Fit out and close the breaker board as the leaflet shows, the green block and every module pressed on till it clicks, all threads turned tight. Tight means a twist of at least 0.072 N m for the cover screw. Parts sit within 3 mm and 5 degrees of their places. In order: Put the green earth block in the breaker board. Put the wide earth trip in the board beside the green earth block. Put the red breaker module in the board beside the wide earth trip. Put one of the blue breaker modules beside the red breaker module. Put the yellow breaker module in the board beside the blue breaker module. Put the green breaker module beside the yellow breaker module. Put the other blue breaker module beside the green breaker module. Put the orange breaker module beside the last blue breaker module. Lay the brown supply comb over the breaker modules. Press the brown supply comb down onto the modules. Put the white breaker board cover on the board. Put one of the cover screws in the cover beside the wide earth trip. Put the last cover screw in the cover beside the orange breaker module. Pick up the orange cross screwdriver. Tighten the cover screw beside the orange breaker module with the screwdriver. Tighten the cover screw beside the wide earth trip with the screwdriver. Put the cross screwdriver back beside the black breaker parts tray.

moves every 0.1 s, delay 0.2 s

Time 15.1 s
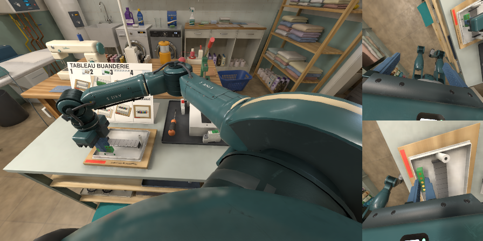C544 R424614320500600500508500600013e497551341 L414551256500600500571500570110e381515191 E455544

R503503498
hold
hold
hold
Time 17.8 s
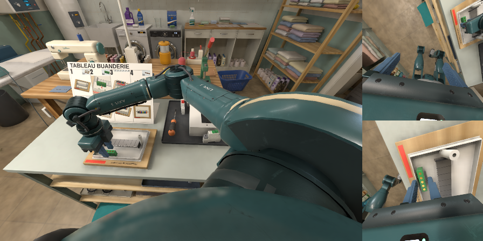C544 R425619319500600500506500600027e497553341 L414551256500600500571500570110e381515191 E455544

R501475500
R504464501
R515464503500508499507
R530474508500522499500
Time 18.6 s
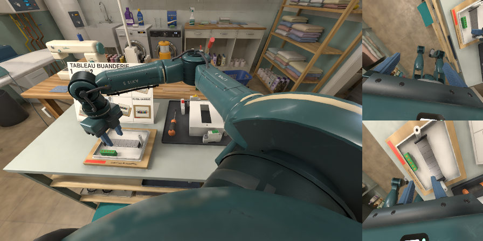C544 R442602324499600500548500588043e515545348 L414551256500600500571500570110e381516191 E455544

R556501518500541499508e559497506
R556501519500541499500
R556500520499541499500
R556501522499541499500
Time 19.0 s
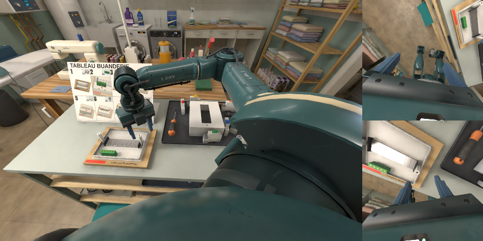C544 R466602332499600501590500544059e540544351 L414551256500600500571500570110e381516191 E455544

R555501524499541500500
R554501526500541500500
R554501526500541499500
R553501525499541499500
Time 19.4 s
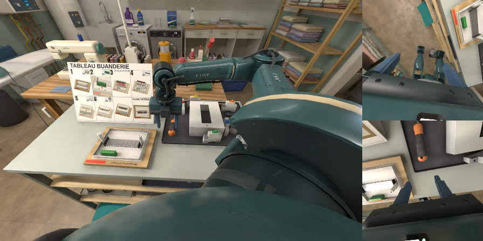C544 R490602342499600500599501484059e566545344 L414551256500600500571500570110e381516191 E455544

R554500524499541499500
R555500522500540499500
R555500519500540500500
R556500515500540500500e535500464
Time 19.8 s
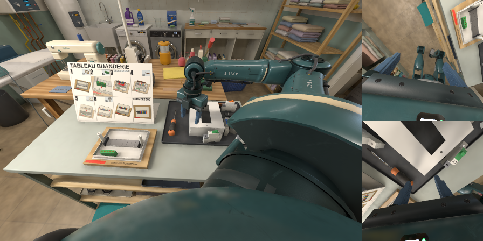C544 R514602352500600500571500430059e586544331 L414551256500600500571500570110e381516191 E455544

R556500512499540500500e531502463
R557500509499540500500e527501463
R557500506500541500500e524500462
R558501504500541499500e522500461
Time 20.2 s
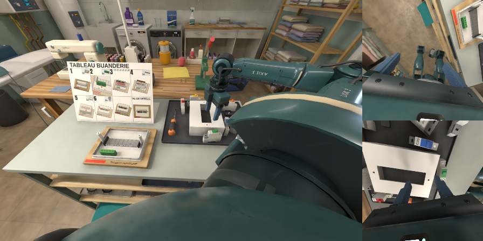C544 R538601358499600500519500402059e600544314 L414550256500600500571500570110e381515191 E455544

R555502504499539499500e517500466
R550504504499538500500e512500472
R538508503500529500500e508500480
R522513501500514499500e505500489
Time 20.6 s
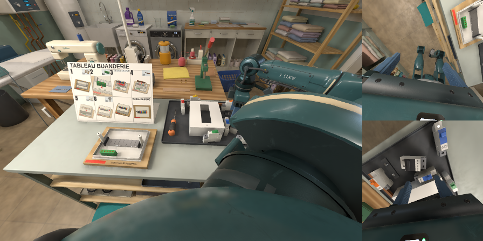C544 R562603359499600500460500409059e608544299 L414551256500600500571500570110e381515191 E455544

R509512501e502500497
Re499501499
R500501500
hold
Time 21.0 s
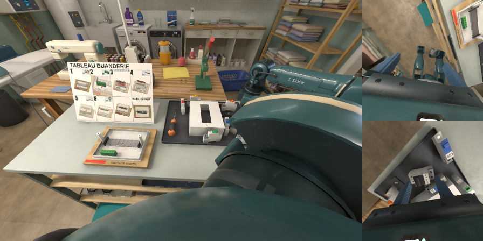C544 R568607360500600500448500414059e609544296 L414551256500600500571500570110e381515191 E455544

hold
hold
R498504503500499500500
R497509505
R497516505500499500500
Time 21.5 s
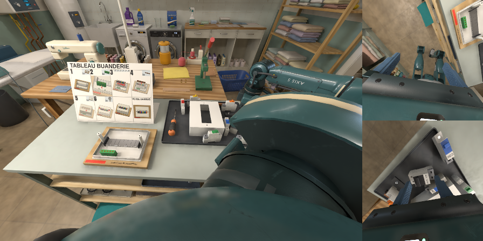C544 R568607360500600500449500414059e608545297 L414551256500600500571500570110e381515191 E455544

R498520504
R499518502500499501500
R500513501500499501460
R500507500501500500460
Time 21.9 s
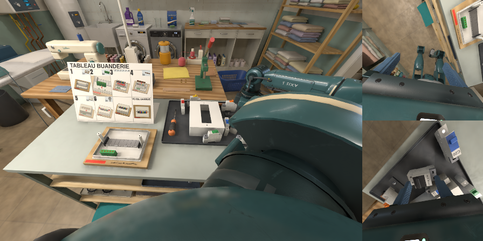C544 R567614362500600500450500413059e607544300 L414551256500600500571500570110e381515191 E455544

R500503500501500499460
R500500500500500500460
R500500500500500500490
R500500500500500500490
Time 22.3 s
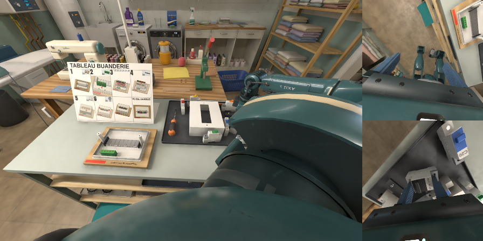C544 R567617362500600500451500413044e607544300 L414551256500600500571500570110e381515191 E455544

R500498500500500500490
R500492500
R500483500e501501497
R500470499e502503495
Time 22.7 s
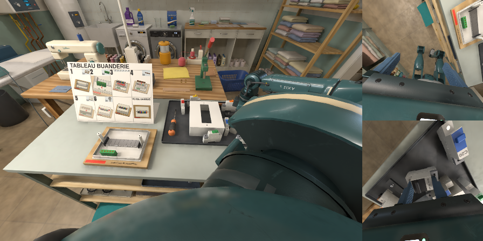C544 R567616362500600500451500413044e607544300 L414551256500600500571500570110e381515191 E455544

R499459500e502501496
R494456499500498500500
R487459498500494500500
R473472497500482500500e494501515
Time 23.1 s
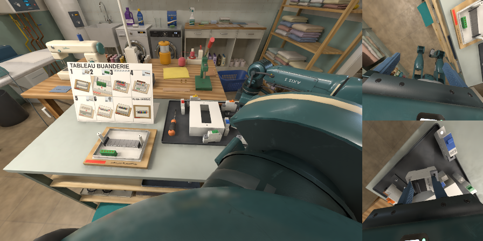C544 R566602362500600501451500413044e608545298 L414551256500600500571500570110e381516191 E455544

R459486496500469500500e490502524
R449496494500462500500e486500530
R445499494500461500500e483499534
R445500493501461500500e479499536
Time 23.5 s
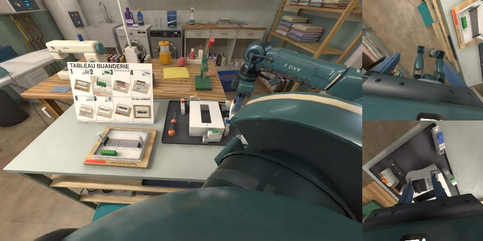C544 R550592360500600500489500401044e604545307 L414551256500600500571500570110e381515191 E455544

R444500492501461500500e475499537
R444500491500461500500
R445500491500461500500
R445500490500461501500
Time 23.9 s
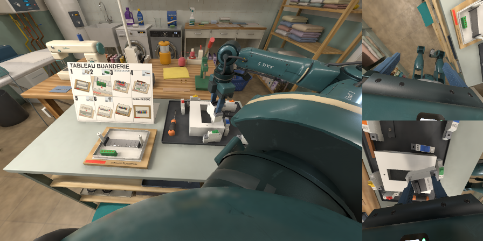C544 R528593357500600500540500408044e593544324 L414551256500600500571500570110e381516191 E455544

R446500488500461501500
R446500487501462500500
R446500487501462500500
R445500486500461501500e451498525 Le500500499
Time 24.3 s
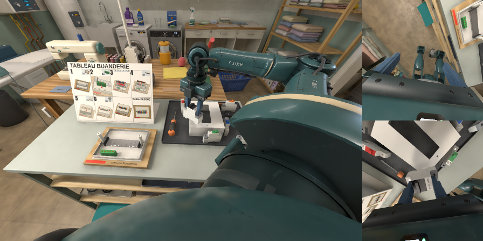C544 R505593352500600500584500446044e576544339 L414551256500600500571500570110e381515191 E455544

R445500486500461501500e450496521
R444499486501462501500
R444500486501462500500
R446500487501462500500
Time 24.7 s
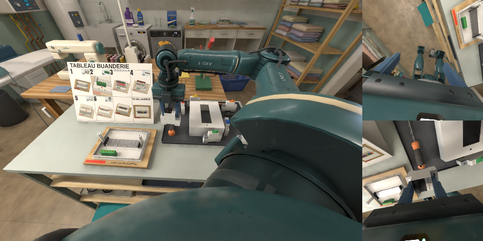C544 R481593346500600500600500501044e553543348 L414551256500600500571500570110e381515191 E455544

R448500488500462501500
R448500489500461501500
R448500490500461501500
R447499490501461501500
